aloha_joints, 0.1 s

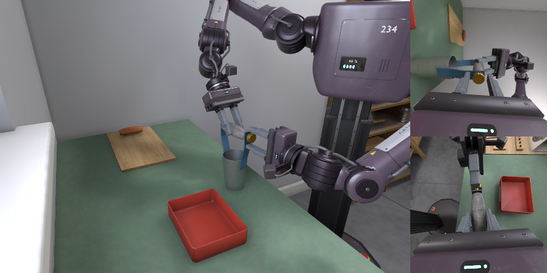R joints 30 121 -52 133 -26 26 -115, 357 -311 973, 30 51 -80, 86 -50 1, 32. L joints 80 -6 -136 58 57 45 -165, 393 -248 971, -51 -86 -1, -5 1 100, 39. Torso joints 717. Base. Camera 1036 -80 1268, -82 -40 -41, -43 90 -1
[1.397, -0.099, -2.379, 1.021, 0.993, 0.793, -2.887, 0.36, 0.517, 2.118, -0.902, 2.329, -0.450, 0.460, -2.012, 0.29, 0.717, 0.000, 0.000, 0.000]

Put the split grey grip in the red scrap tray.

[1.393, -0.101, -2.375, 1.013, 0.991, 0.799, -2.883, 0.00, 0.516, 2.117, -0.901, 2.329, -0.450, 0.460, -2.012, 0.00, 0.717, 0.000, 0.000, 0.000]
